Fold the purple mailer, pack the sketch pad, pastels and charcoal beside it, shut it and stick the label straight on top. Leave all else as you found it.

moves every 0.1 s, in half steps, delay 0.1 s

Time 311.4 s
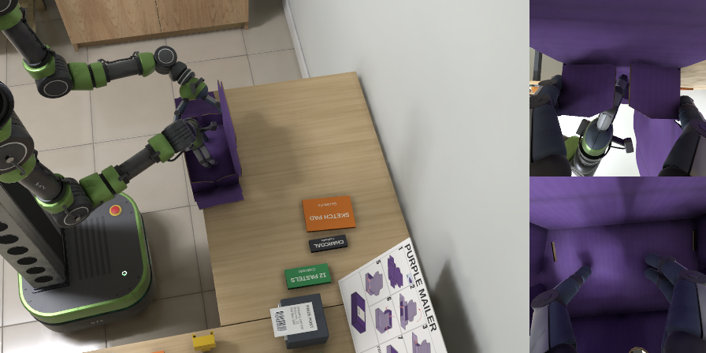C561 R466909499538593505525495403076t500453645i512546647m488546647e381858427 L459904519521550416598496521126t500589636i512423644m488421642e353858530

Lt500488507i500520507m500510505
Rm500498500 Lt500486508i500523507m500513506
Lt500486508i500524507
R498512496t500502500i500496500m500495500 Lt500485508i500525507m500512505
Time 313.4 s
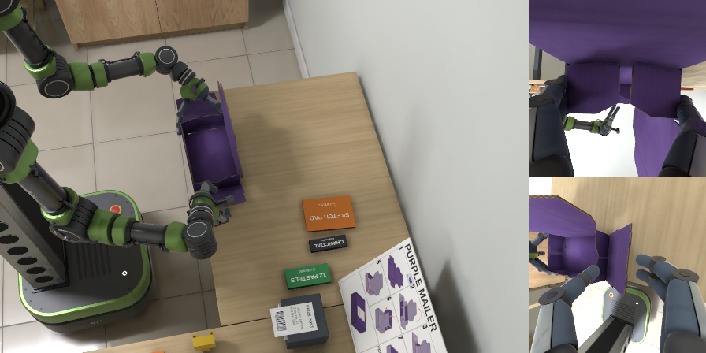C561 R479882438526580555539543418050t500465645i512533646m488533647e387857415 L460904519520550416598497521126t500589636i512429647m488430647e353858530

R513596430504500508500
R503598476502486510500
R498574506500482508500 Li500532505m500526505
hold
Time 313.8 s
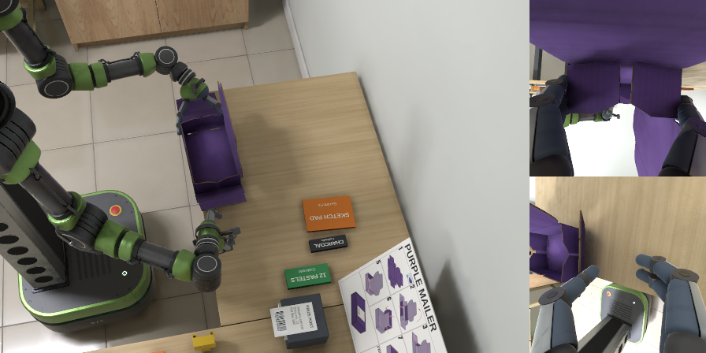C561 R481897427522579558537548420050t500465645i512533646m488533647e393855410 L460904519520550416598496521126t500589636i512429647m488430647e353858530

R498514506498494502500
hold
hold
hold
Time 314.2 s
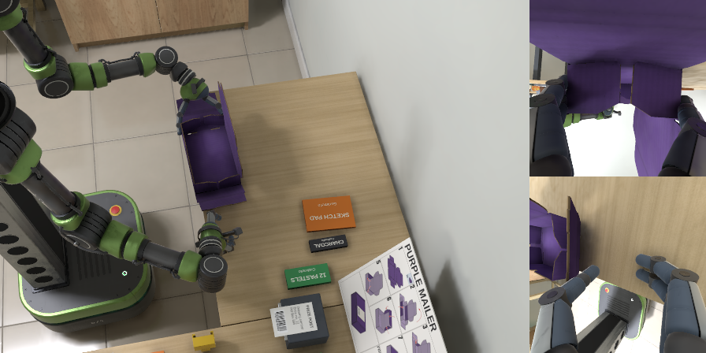C561 R481900428518580558540548422050t500465645i512533646m488533647e396855410 L460904519520550416598497521126t500590636i512430647m488431647e353858530

R499492522 Lt500475511i500531505m500527505
R500484544502502498500
R498472562506500500500
R494462564510498500500
R490456562512496502500
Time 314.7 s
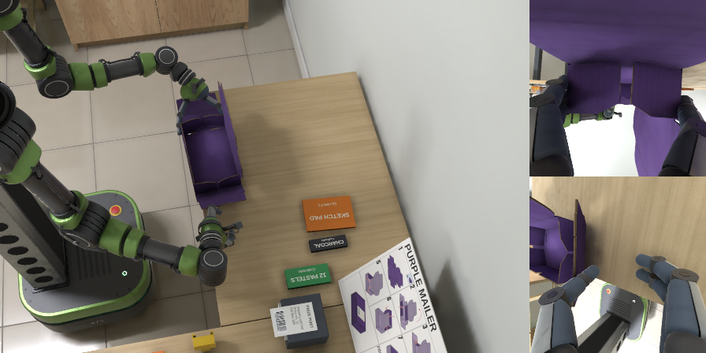C561 R481899433519579558539548422050t500466645i512533646m488533647e395855412 L460904519520550416598497521126t500590636i512430647m488431647e353858530

R486456562512494502500
R484462565512494502500
R482468567510494502500 Li500530505m500528505
R481476571
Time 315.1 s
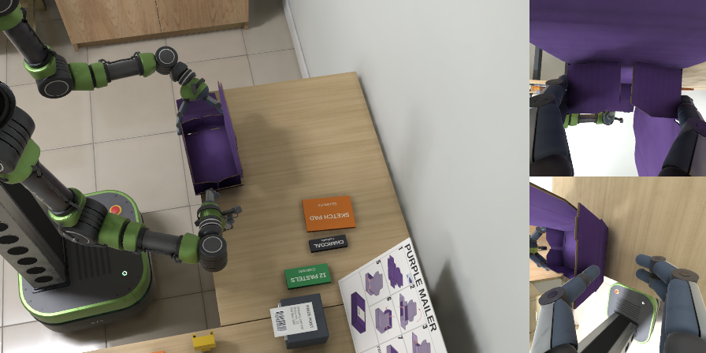C561 R479892444516576564541553426050t500466645i512533646m488533647e393856414 L460904519520550416598497521126t500590636i512430647m488431647e353858530

R479482571
R479490573498500500500
R477498575494502498500t500500501
R477508575488504498500t500499501 Lm500529505
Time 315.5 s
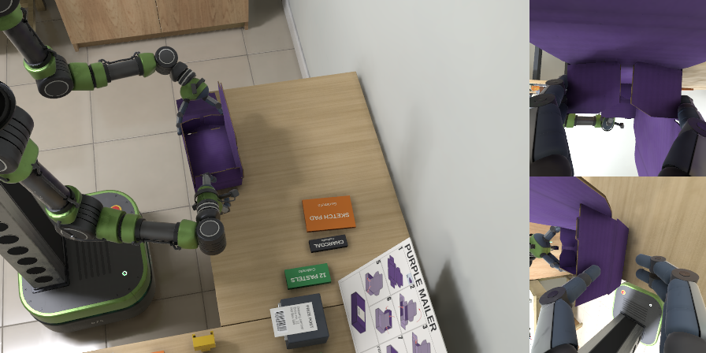C561 R476889455514574565542555428049t500467645i512533646m488533647e390857416 L460904519520550416598497521126t500590636i512430647m488431647e353858530

R477520573482508495500
R478536565476510493500t500497501
R480546553472512491500t500495501
R485540533478510493500t500495501
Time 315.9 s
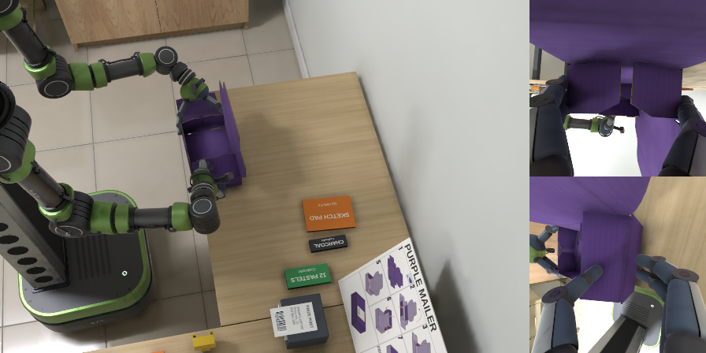C561 R473891466518579558540548422047t500469645i512533646m488533647e384858419 L460904519520550416598497522126t500590636i512430647m488431647e353858530

R491524518486506495500t500495500
Rt500497500
hold
hold
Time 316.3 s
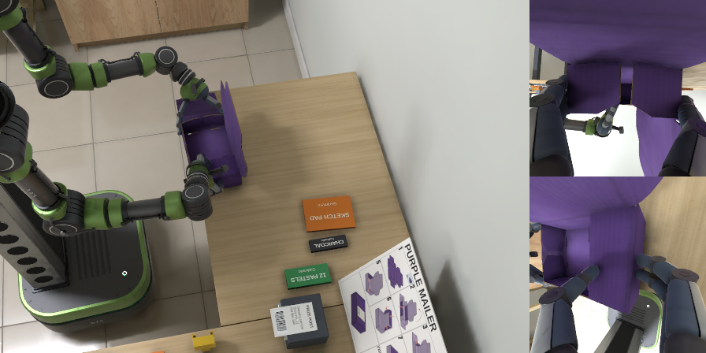C561 R472895471522584550538540417052t500464646i512533646m488533647e380858420 L460904519520550416598497522126t500590636i512430647m488431647e353858530

R494516500484506491500t500503500i500496500m500496500 L496504498t500481509i500521505m500522505
R488528502473512485500t500505500m500495500 L494504498t500494503i500507502m500507502
R486534501463516479500i500495500m500495500 L492502498t500501499i500499500m500499500
R488530500465518479500t500505500i500501500m500501500 Lt500501499i500498500m500498500
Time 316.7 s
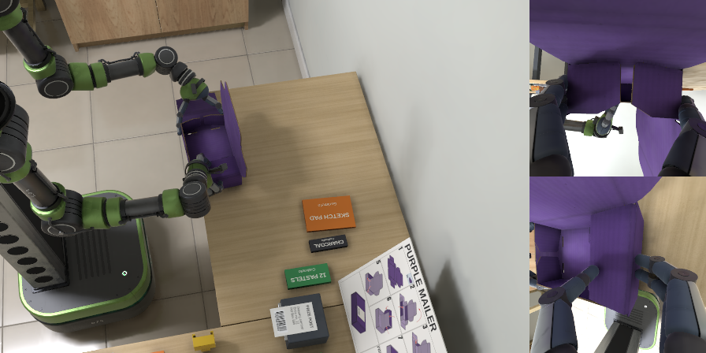C561 R471897471526586544537533413049t500465646i512531646m488531647e377858420 L460904519520550416598497522126t500591635i512430647m488431647e353858530

R490526498469516481500t500505498i500496499m500496499 Lt500501499i500497499m500498500
R492522496475514483500
R496520494481512485500t500504499i500495500m500494499
R496516492484510487500t500503500 Lm500501501
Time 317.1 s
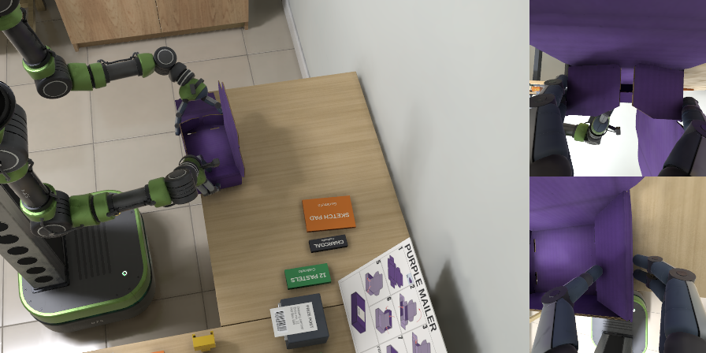C561 R470902470539589526531513406041t500470644i512528646m488528646e370859419 L459905519520550416598496522126t500594633i512427646m488427646e352858530

R498514492486508487500t500503500i500497500
R496512494486508489500t500503500i500497500m500497500 Lt500499501m500503502
R498510494488506492500t500503500i500497500m500497500
R498508494488506492500t500503500m500497500 Lm500505502
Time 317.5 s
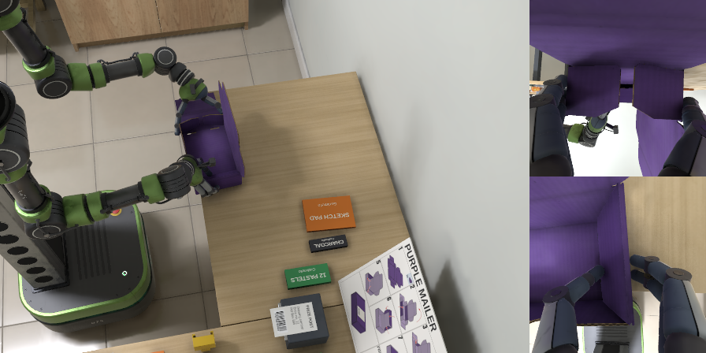C561 R470904469546587516527503404034t500473644i512524646m488524646e367858418 L459905519521550416598496522126t500594633i512426646m488425646e352858530

R498506494490506494500t500503500i500498500 Lm500505502
R498506494490506496500t500503500i500498500m500498500 Lm500505502
R500506494t500503500i500497500m500498500 Lm500505502
R500506492494504498500t500503500m500498500 Lt500498502m500505502
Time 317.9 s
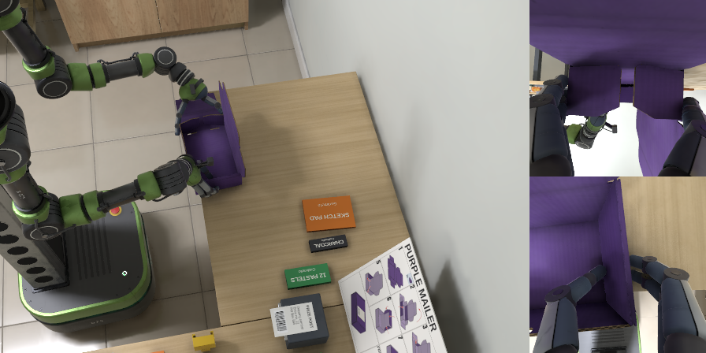C561 R470905468549586509524497403029t500476644i512522646m488521646e365858417 L459905519521550416598496521126t500595632i512426646m488426647e352858530

Rt500503500i500498500m500498500 Lt500497502m500505502
Rt500503500i500498500m500497500
Rt500503500i500497500m500497500
Rt500504499i500497499m500497499
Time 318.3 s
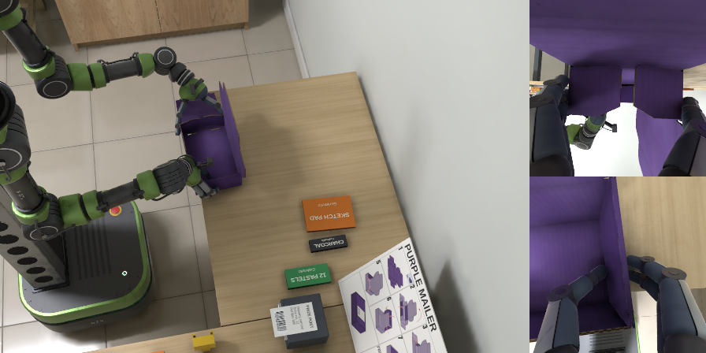C561 R470906467550586506522494403024t500478644i512519646m488519646e365858417 L459905519521550416598496522126t500594633i512426646m488427647e352858530

Rt500506499i500496499m500496499
Rt500506498i500496499m500496499
R500500496t500506498i500496499m500495499 L496498500
R500500494504496502500t500507498i500495499m500494499
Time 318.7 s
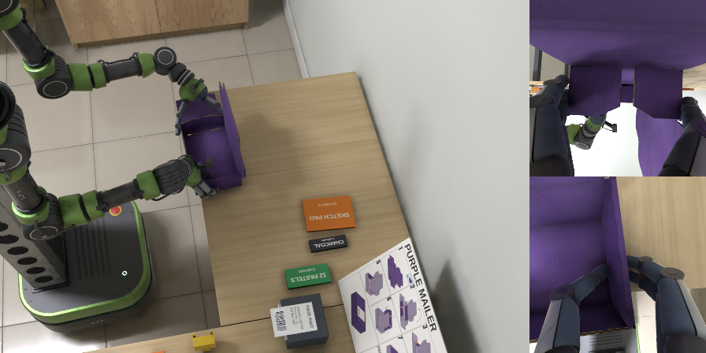C561 R470906467550586506522494403018t500481644i512516645m488516645e365858417 L459905518521550416598496522126t500594633i512426646m488428647e352858530

R498498494512492504500t500507498i500495499m500494499
R498498494518490505500t500508498i500495499m500494499 Lm500504501
R498496494520488505500t500509497i500494498m500494498 Lm500504501
R498496496520488505500t500510497i500493498m500493498
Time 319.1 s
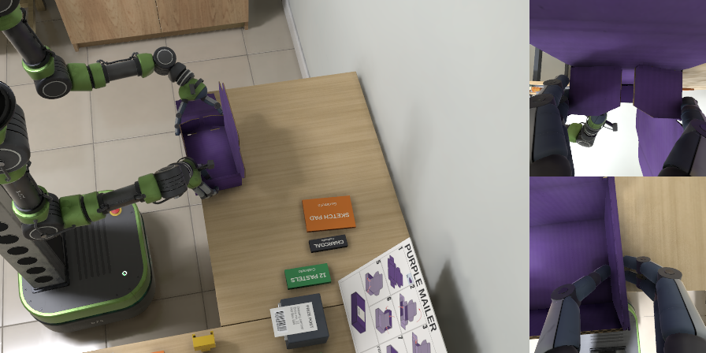C561 R470906467548587512525499403013t500483644i512514645m488514645e365858417 L459905519521550416598496522126t500594633i512426646m488428648e352858530

R498496496520488505500t500511496i500493498m500492498
R498496496518490505500t500512496i500493498m500492498
Rt500513495i500492497m500491497 Lm500503501
Ri500492497m500491497
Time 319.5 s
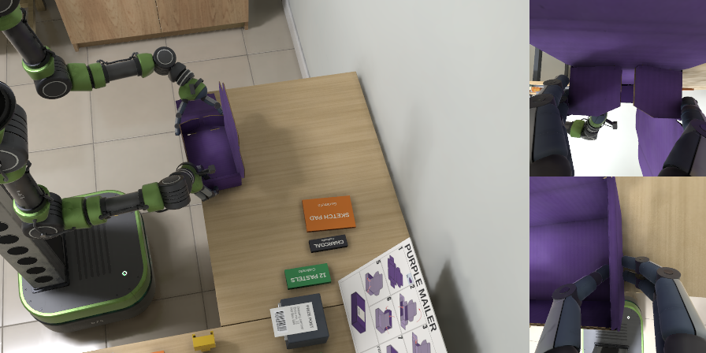C561 R470906466545586524531510405011t500484644i512512645m488512645e366858418 L459905519521550416598496522126t500594633i512426646m488429648e352858530

Rt500513494 Lm500502501
hold
hold
hold
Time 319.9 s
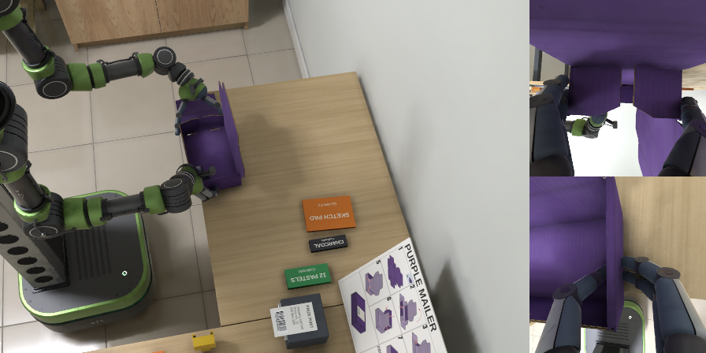C561 R470906466544586526532512406010t500485644i512512644m488512645e366858418 L459904519521550416598496522126t500593633i512426646m488428647e352858530

hold
R496496500 L496498498
hold
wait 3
R498498498506496502500
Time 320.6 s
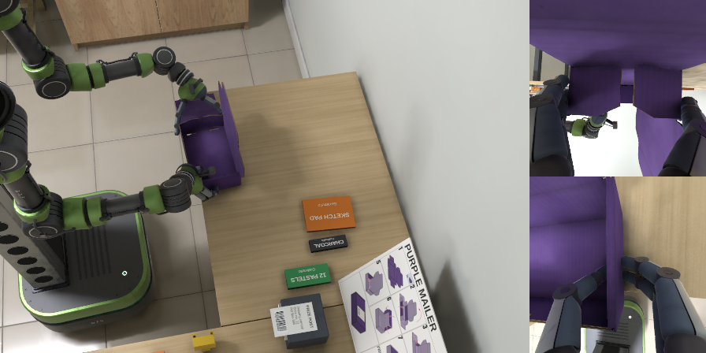C561 R470906466544586526532512406010t500485644i512512644m488512645e366858418 L459904519521550416598496522126t500593633i512426646m488428647e352858529

R498498496512494502500
R498496494516490505500
R498496492518490505500
R500496494514492503500
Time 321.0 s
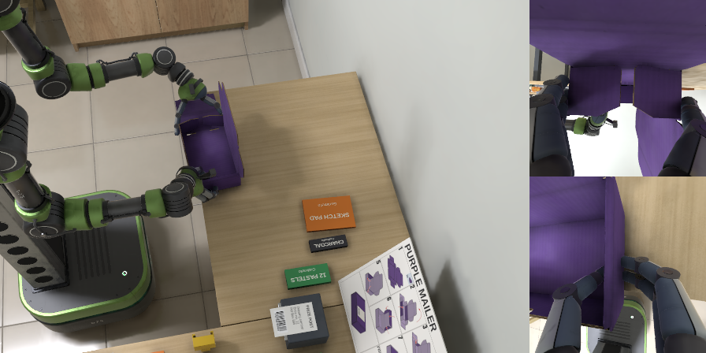C561 R470906466542585532535518408010t500484644i512511644m488511644e367858418 L459904518521550416598496522126t500593633i512426646m488428647e352858529

hold
Rt500514494i500494499 L498498500
hold
hold
R498498498506496502500
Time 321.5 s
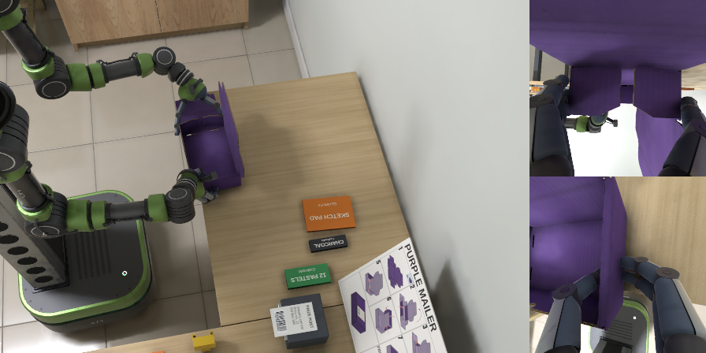C561 R470905465540584537537522410010t500484644i512511644m488511644e368859419 L459904518521550416598496522126t500593633i512426646m488428647e352858529

R498498496512492504500 Lt500499501
R498496494518490505500
R500496492518490505500 Lt500499500
R500496494514492503500
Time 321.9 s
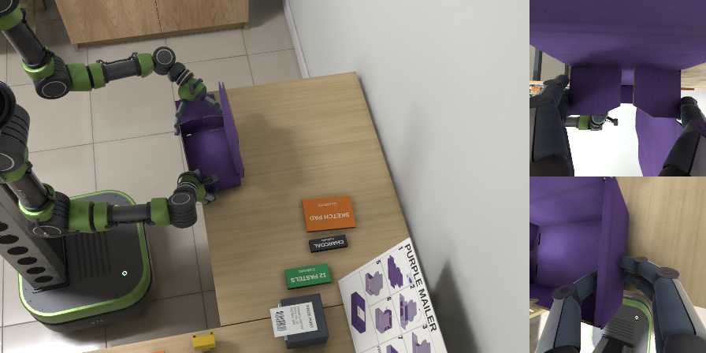C561 R470905465537582543540528413010t500484645i512511644m488511644e370859419 L459904518521550416598496522126t500593634i512426646m488428648e352858529

hold
Rt500516493i500495499m500494499
Lt500501500
Lt500501500m500502500
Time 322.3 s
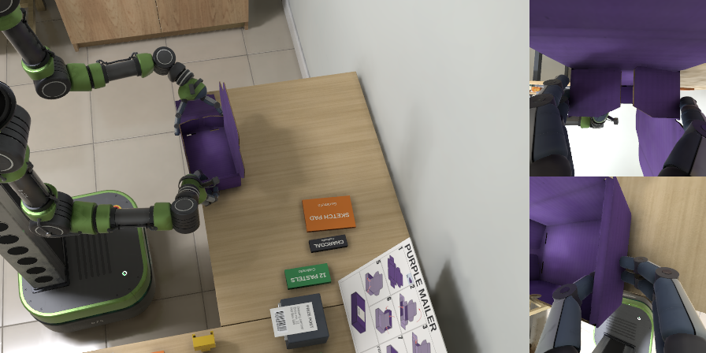C561 R470905464536580548542532415010t500483645i512511644m488511644e371859419 L459904518521550416598496522126t500592633i512426646m488428648e352858529

hold
R498498500500500500500 Lm500501500
R498498500496502498500
R498498502492506498500 Lm500499500
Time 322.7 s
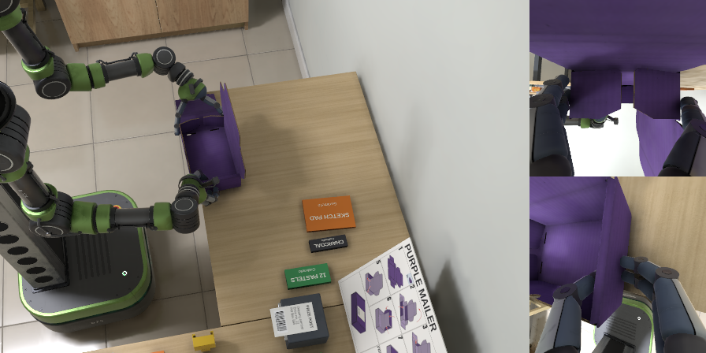C561 R470905464536581547542532415010t500484645i512511645m488511644e371859419 L459904518521550416598496522126t500594633i512426646m488429647e352858529

R496498502490506498500
R496498504490506498500 Lt500498501
R498500502490506496500 Lt500496503
R500498502492506496500 Lt500494504
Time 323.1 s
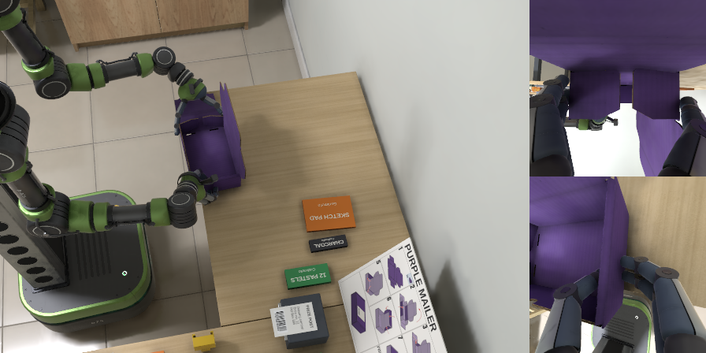C561 R470905465538583541539526412010t500484644i512511645m488511645e369859419 L458904518521550416598496522126t500593634i512426646m488428647e352858529

Lt500495504m500501501
R498498500 Lt500495504
Lt500495503
R498498500500500500500 Lt500495503
Rt500516492i500491497m500490497 Lt500495503m500503501
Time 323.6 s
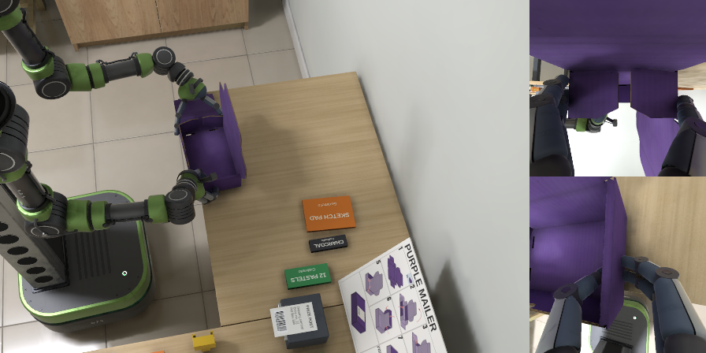C561 R470905465540583538537523410009t500485644i512512645m488512645e368859419 L459904519521550416597496522126t500590637i512426646m488426647e352858529

Rt500518491i500489496m500488496 Lt500495503m500504501
Rt500516492i500491496m500490496
Rt500516492i500490496m500489496 Lt500494503
Rt500518491i500489496m500488496 Lm500504502
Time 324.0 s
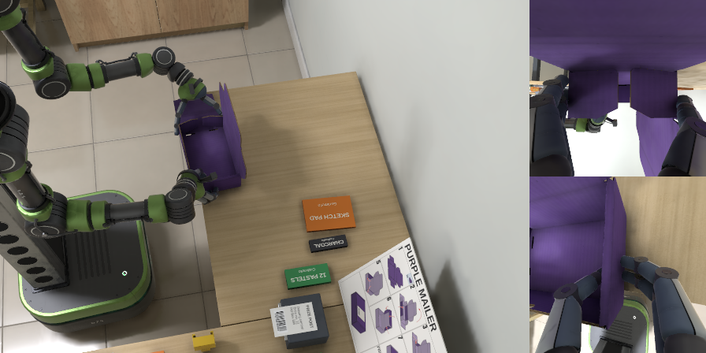C561 R470905465540584537537522410009t500486644i512511645m488511645e368859419 L459904519521550416597496522126t500589637i512426646m488426647e351858529

Rt500520489i500488495m500487495 Lt500494504i500501501
Lt500494504m500505502
Rt500519490 Lm500506502
Lt500493504
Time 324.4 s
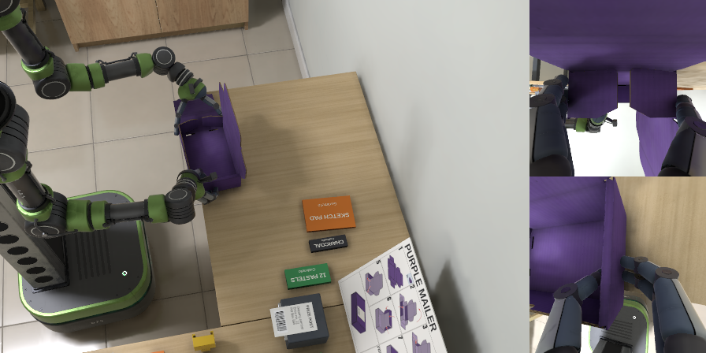C561 R470905465540584537537522410008t500486643i512511645m488511645e368859419 L459904519521550416597496522126t500589637i512426646m488426647e351858529

Lm500506502
Lm500506502
Rt500524486i500484493m500483493 Lm500507502
Rt500525485i500483492m500482492 Lt500492504
Rt500526485i500482492m500481492
Li500502500m500507502
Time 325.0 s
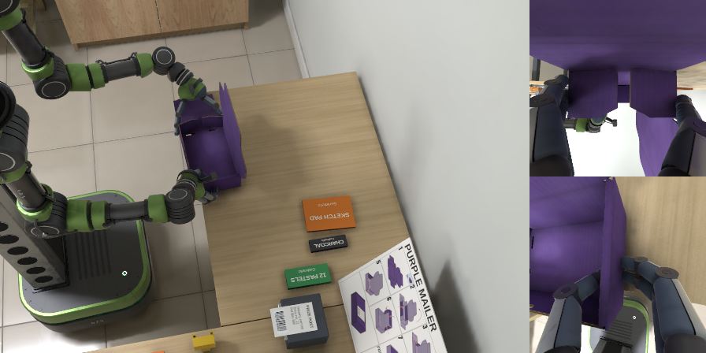C561 R470905465540584537537522410007t500487643i512510644m488511644e368859419 L459904519521550416597496522126t500588637i512426646m488427647e351858529

Lt500492504
hold
Li500502501m500508503
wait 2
Lt500492504
Lt500491504m500509503
Li500503501
Lt500491505
Lt500498501i500490494m500496497
Lt500499500i500484490m500489492
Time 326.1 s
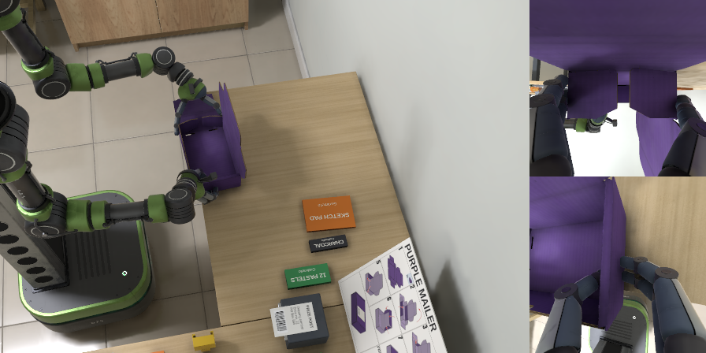C561 R470905465540584537537522410006t500487643i512510644m488510644e368859419 L459904519521550416597496522126t500588637i512426646m488427647e351858529

Lt500500499i500484489m500486490
Lt500502499i500491494m500486491
Lt500504498i500497498m500492495
Rt500519490i500488495m500487495 Lt500502500m500497499
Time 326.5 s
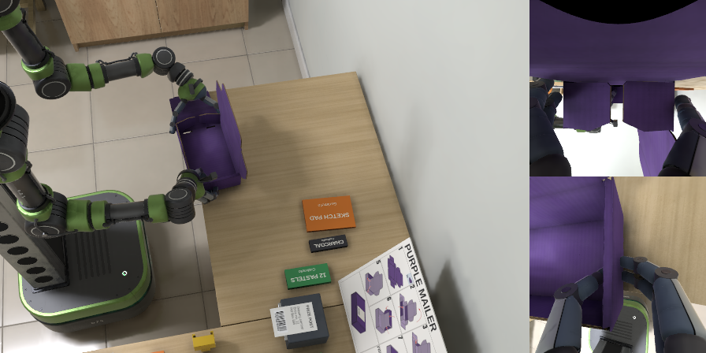C561 R470905465540584537537522410006t500487643i512510644m488510644e368859419 L458904518521550416598496522126t500588636i512411637m488414638e352858529

Rt500521488i500486494m500485494
Rt500522488 L498498502
Rt500517491i500489496m500488496 L495494522
Rt500520490i500487495m500486495 L490486550
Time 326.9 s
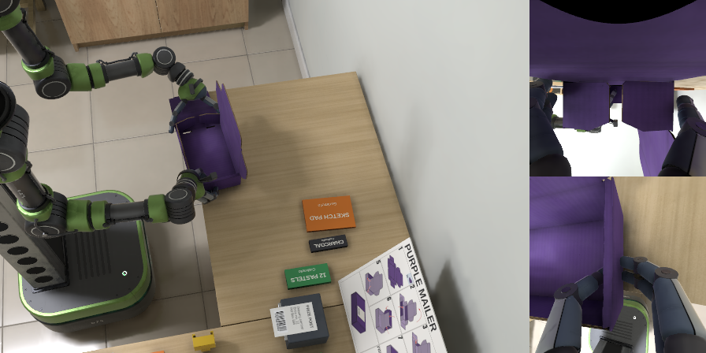C561 R470905465540584537537522410006t500487643i512510645m488510644e368859419 L458904519521550416598496522126t500590636i512410636m488411637e352858529

Rt500523487i500484493m500483493 L487480574
Rt500525485i500482491m500481491 L483476583
Rt500524486i500483492m500482492 L486482566
Rt500518491i500488495m500487495 L491488540
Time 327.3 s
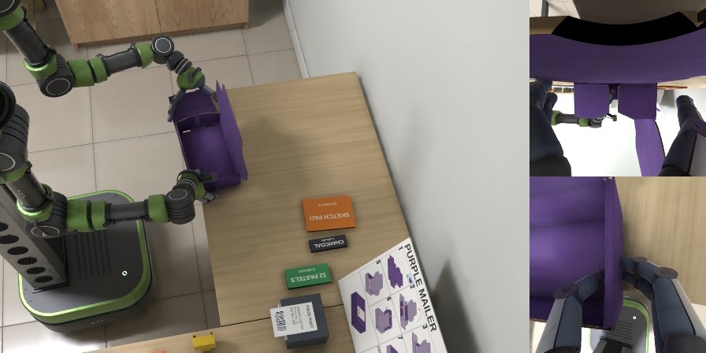C561 R470905465540584537537522410005t500488643i512510645m488510644e368859419 L457901529521550416598496522126t500590636i512410636m488411637e353858531

Rt500517492i500489496m500489496
hold
hold
L480480499t500496503i500503502m500502502
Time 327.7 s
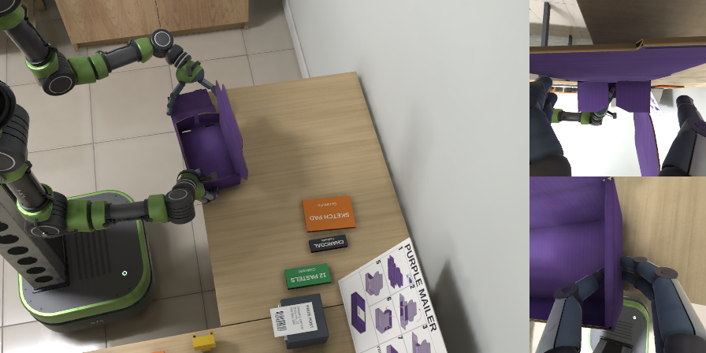C561 R470905465540584537537522410006t500487643i512510645m488510645e368859419 L456901533521550416598496522126t500590636i512410636m488411637e354858532

L462462501502500498500t500488508i500511508m500510507
L448446498510502492500t500487508i500512508m500512508
L450442494521506485500t500486507i500512508m500513508
L463446485535512475500t500487503i500514505m500513505
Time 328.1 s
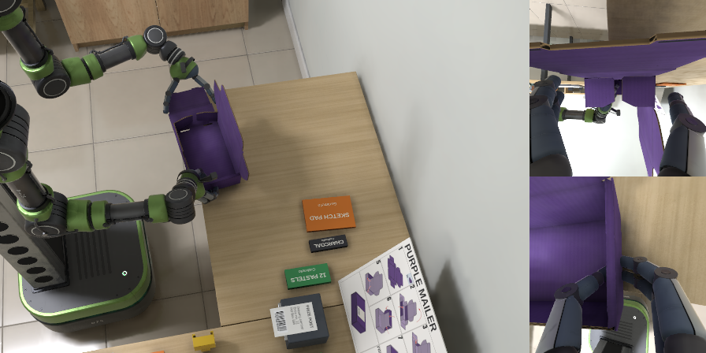C561 R470905465540584537537523410006t500488643i512510645m488510645e368859419 L451895533521552417598493521126t500579643i512419643m488420643e350858530

L479454475547518468500t500489501i500513502m500513502
L491462470555520464500t500488500i500512501m500511501
L497466466559522460500t500489500i500512500m500511500
L499468466559522460500t500488500i500512500m500511500
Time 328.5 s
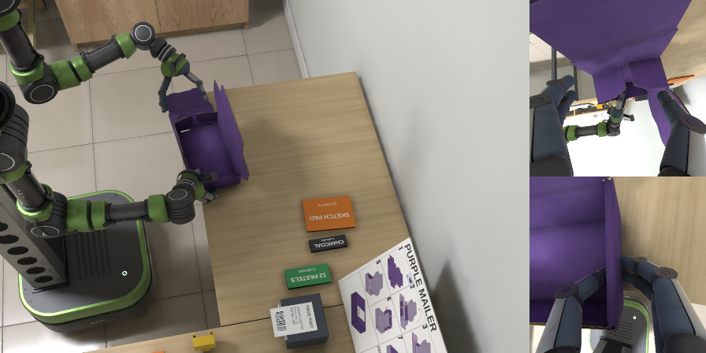C561 R470905465540584537537523410006t500488643i512510645m488510645e368859419 L447888530525568431596473508112t500564646i512435647m488435647e342859525

L499468466559522460500t500488500i500512500m500511500
L499468466559520460500t500489500i500511500m500511500
L499468466560520458500t500488500i500512500m500511500
L499470466560520458500t500488500i500512500m500511500
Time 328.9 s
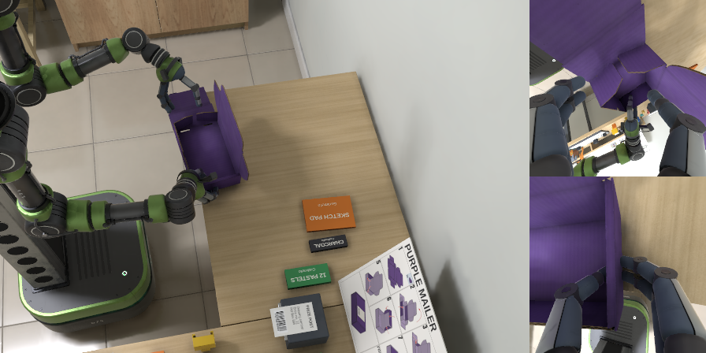C561 R470905465540584537537523410006t500488643i512510645m488510645e368859419 L448884525534581453587454484084t500550646i512449647m488448647e335858522

Rt500516492i500488494m500487494 L499472466560522458500t500495500i500511500m500511500
L501472466559522460500t500495500i500505500m500505500
L503474462557524460500t500497500i500504500m500505500
L514482450555528462500t500496500m500502500
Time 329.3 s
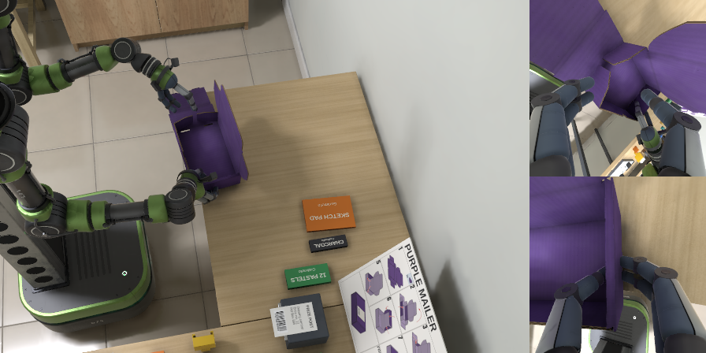C561 R470905465540584537537523410005t500487643i512510645m488510645e368859419 L449880520549584476572445457065t500541646i512460647m488459647e326857522

L528492439549534466500t500486498i500511499m500510499
L545504428539540473500t500496500i500503500m500503500
L557514422529542483500t500502500i500499500m500501500
L561522418520542491500m500497500
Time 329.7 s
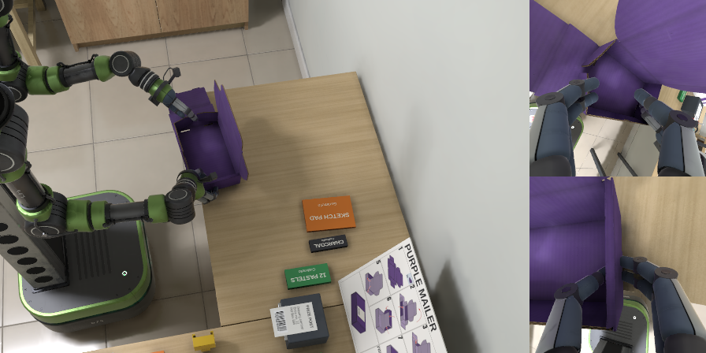C561 R470905465540584537537523410005t500487643i512510645m488510645e368859419 L454878511561579487551449431051t500533645i512466646m488464647e325857524

L563526418518542495500t500505500m500498500
L563526418516542497500
L565526418514542497500
L565524420514542497500
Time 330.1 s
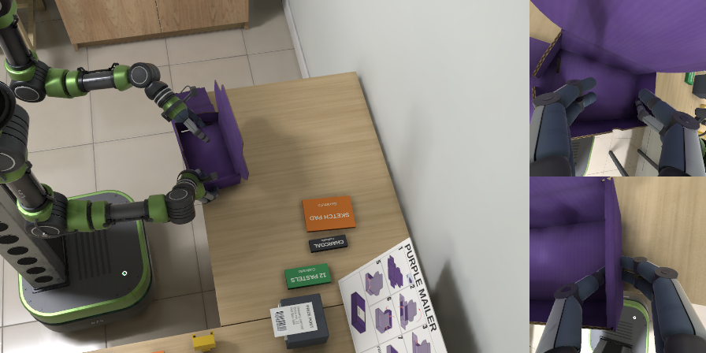C561 R470905465540584537537523410005t500487643i512510645m488510645e368859419 L464883497560578482532456416060t500539645i512462647m488462647e338858526

L563526420514542497500
L557528426512536496500
L548532434510530498500
L534538445506520498500
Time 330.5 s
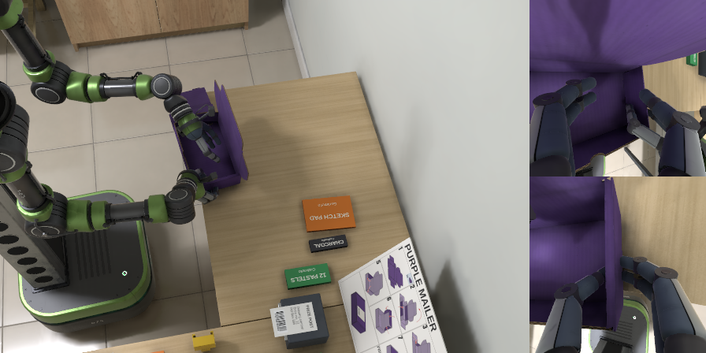C561 R470905465540584537537523410005t500487643i512510645m488510645e368859419 L474887485556579475512463408060t500539645i512462647m488462647e354858525

L522542457504512498500
L509534472
hold
hold
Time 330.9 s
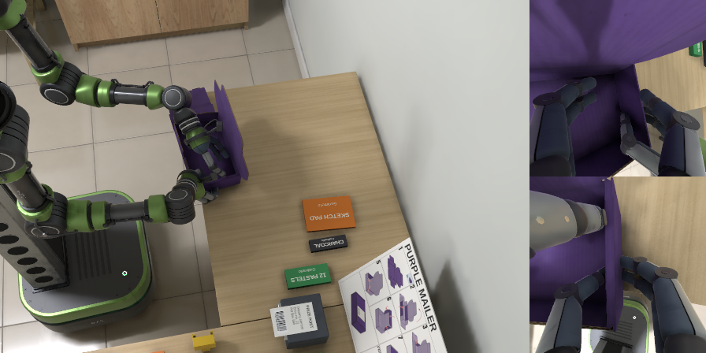C561 R470905465540584537537523410005t500487643i512510645m488510645e368859419 L478894478555579473505465407060t500539645i512462647m488462647e361857523

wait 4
L498498502
hold
hold
R498500502496502498500
R498500502492506496500t500517492i500487494m500486494
